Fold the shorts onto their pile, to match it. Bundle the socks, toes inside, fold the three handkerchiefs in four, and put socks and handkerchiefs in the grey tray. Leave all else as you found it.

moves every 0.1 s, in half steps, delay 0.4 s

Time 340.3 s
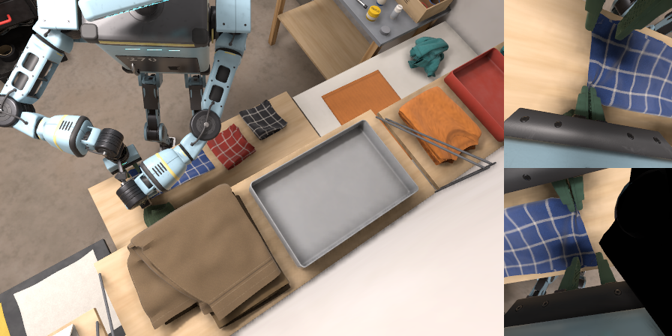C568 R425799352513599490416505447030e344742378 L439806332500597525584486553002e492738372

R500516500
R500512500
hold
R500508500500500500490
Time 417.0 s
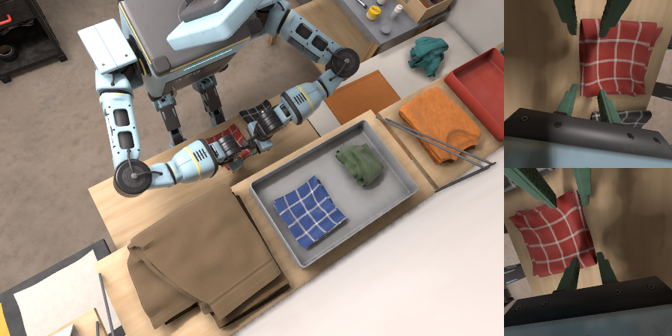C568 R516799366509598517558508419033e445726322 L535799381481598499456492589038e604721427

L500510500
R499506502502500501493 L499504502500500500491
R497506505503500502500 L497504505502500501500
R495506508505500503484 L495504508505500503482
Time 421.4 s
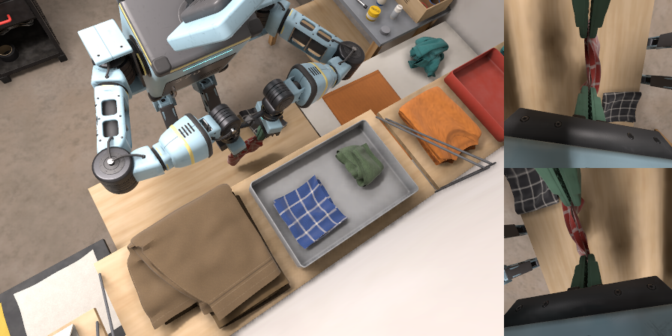C568 R518757360520598501554489417002e441702319 L538757373487598484465511593003e605717428

R509432479495502497500e498458506 L511432479494500498500
R510426478495504497500e494454506 L511426476494500498500
R510426478495504497500e496458507 L511424476495500497500
R510426478494502498500 L511424476495500497500
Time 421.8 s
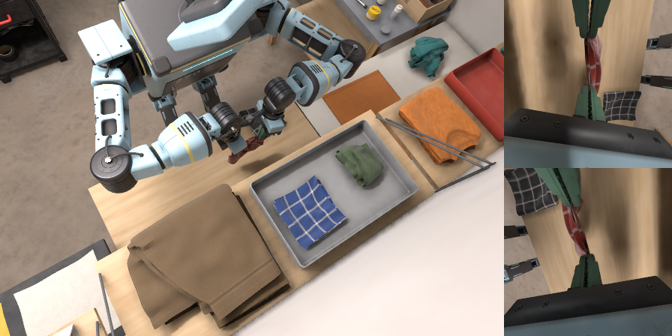C568 R519752359521598500554488416002e441700319 L539752372487598483465512593003e605714428

R510424478494502498500 L513424477494500498500
R511424479495502497500 L511426479492502497500
R511426479495502497500 L510426480492500497500
R510426478494502498500e501460513 L510424478494500498500
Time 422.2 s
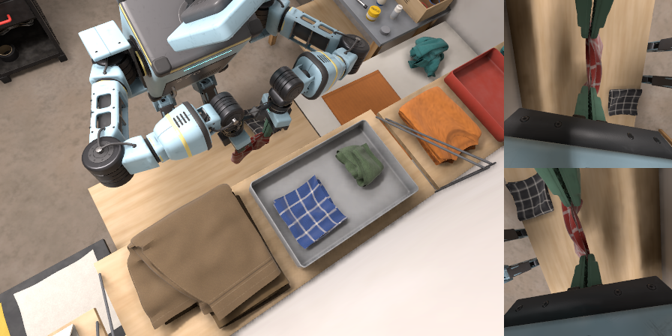C568 R521735354524597495551483416002e440691320 L541735366489597479465516592003e604705426

R510424478492502497500e500458514 L510424478495500497500e487442498
R509424479493502496500e502462516 L511424479495500497500e487432506
R509424479495500497500e505466515 L510424480492500497500e485444505
R510424480493500496500e508464517 L510424480491500496500e483450503
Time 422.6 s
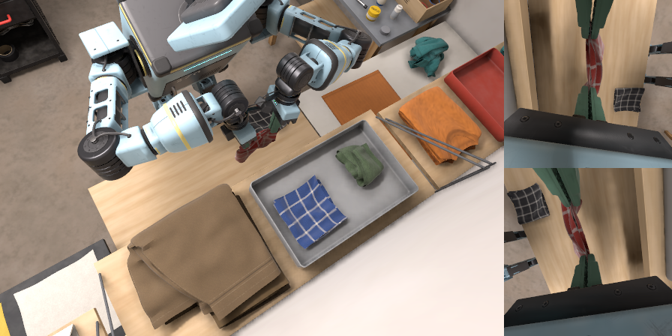C568 R523718349526596491550479416002e440683323 L544718361491596474466522592003e602697424

R510424480489502495500 L510424480491498496500e482442510
R509424482489502495500 L508424484491498496500e479442510
R507422486490500493500 L509422487489498495500e478452505
R508420484490500493500 L510422485489498495500
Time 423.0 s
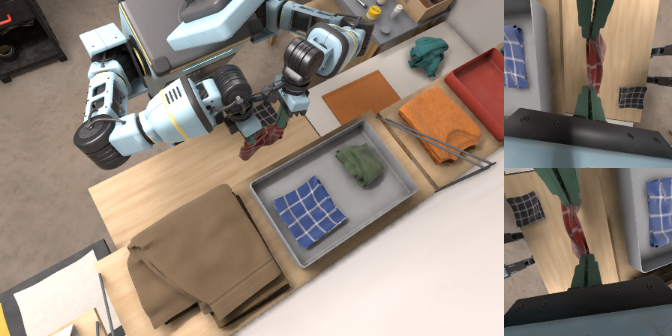C568 R525701345528595487549474417002e441675326 L546701357492595469467527590003e599684424

R510422480489500495500 L509424482489498495500
R514426475489500495500 L514426475488496497500
R518430469488500492500 L518430469486496496500
R528446454487498491500 L527446455486496493500
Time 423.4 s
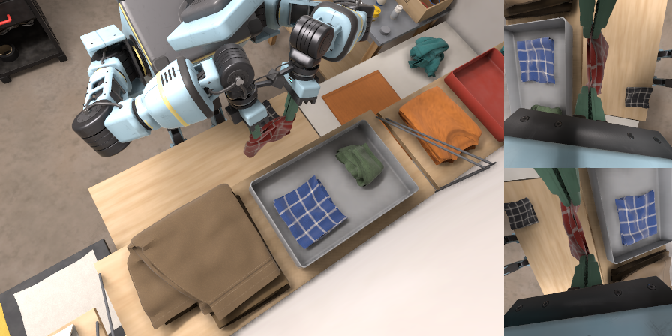C568 R527684341532592480547466419002e442667330 L548684353496592462466534588003e594672425

R537466440484496492500e517490514 L534464441484496492500
R542480429486496493500e520496510 L539478433484494495500
R542488429488496492500e523504505 L541490434486496496500
R541506434492498495500e526514500 L539506437491498496500
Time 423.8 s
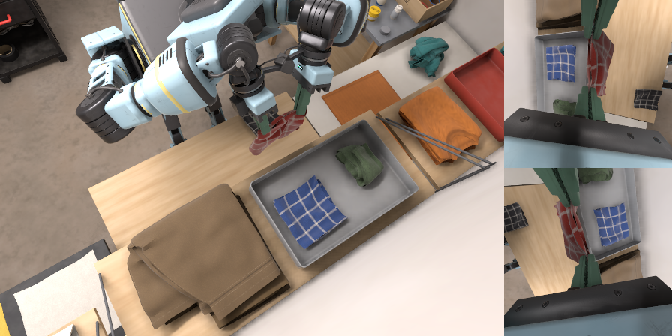C568 R531668335537589472546457422002e446660336 L551668347500589454466543583002e588665424

R538522439495500497500e525518498 L538522439495498497500
R529528452 L528528449
R519524467497500498500 L520526465
R508514484 L508514484497500501500
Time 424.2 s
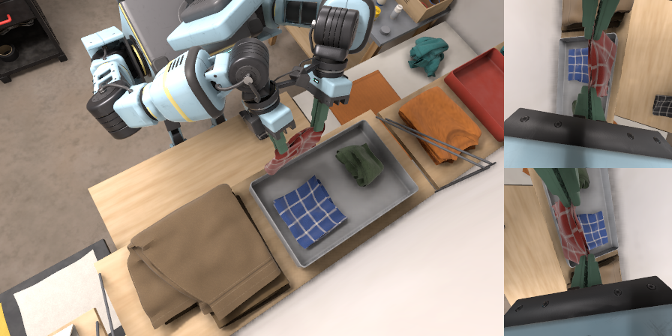C568 R540664320542584466546448428002e451659338 L560664333505584446465553578002e584663420

hold
R499500502
hold
hold
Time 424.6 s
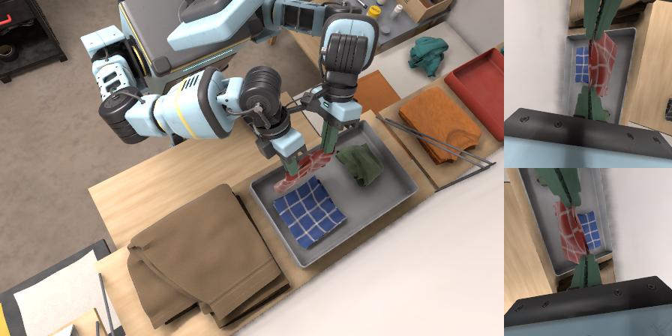C568 R545669311543583464545446429002e456663337 L566669324506583445465554577002e582666416

hold
hold
hold
hold
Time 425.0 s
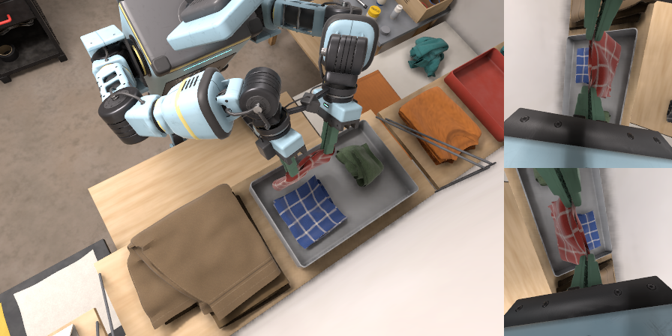C568 R545669311544582464545445429002e455663337 L566669324506582444465555576002e582667416

hold
hold
hold
hold
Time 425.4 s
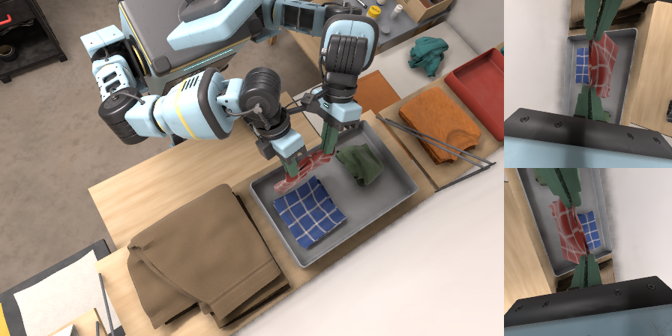C568 R545669311544582464545445429002e455663337 L566669324506582444465554576002e582667415

hold
hold
hold
hold
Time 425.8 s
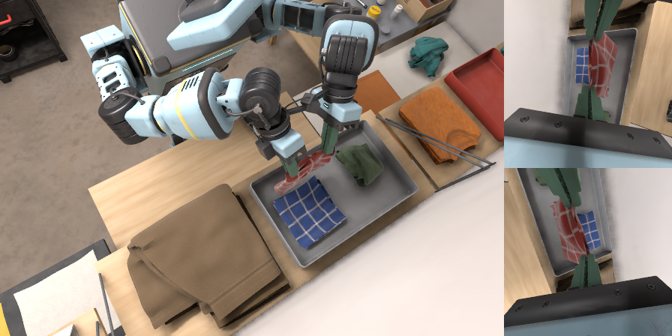C568 R545669311544582464545445429002e455663337 L566669324506583444465554576002e582667415

hold
hold
hold
hold
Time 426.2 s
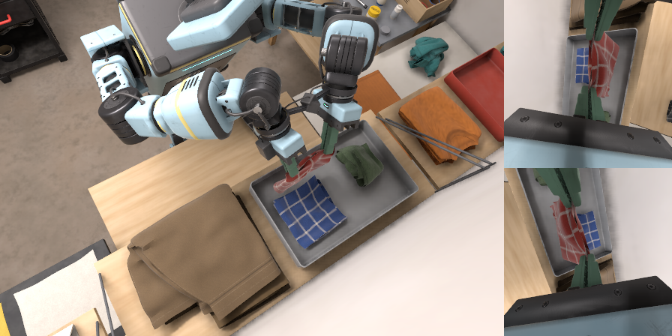C568 R545669311544582464545445429002e455663337 L566669324506583444465554576002e582667415

hold
R498510499 L500510500
R498520499 L498520499
R499532494 L499530494
R498538492 L498538492
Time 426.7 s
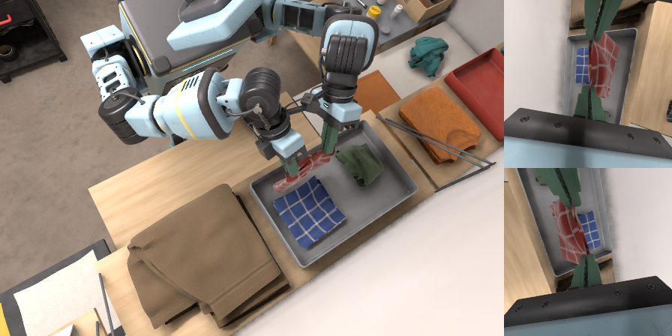C568 R545669311544582464545445429002e455663337 L566669324506583444465554576002e582667415

R499540487 L500542488
R504538483 L504538486
R510530478502500501500 L510530478
R514522471 L514522471
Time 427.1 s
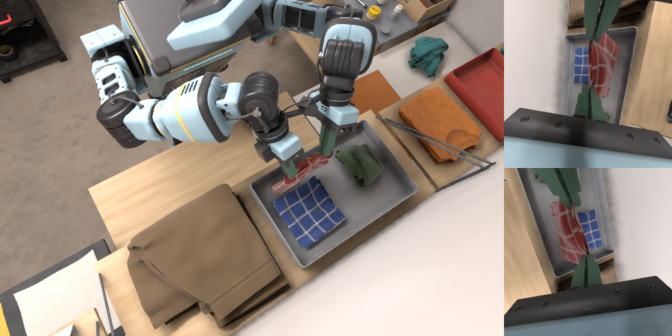C568 R545673310544582464545445429002e454665335 L565673323506582444465555576002e584669416

R519516467502500501500 L517516466502500501500
R520512465502500501500 L520510465503500499500
R520512465 L520512465503500499500
R519514467502500501500 L519516467
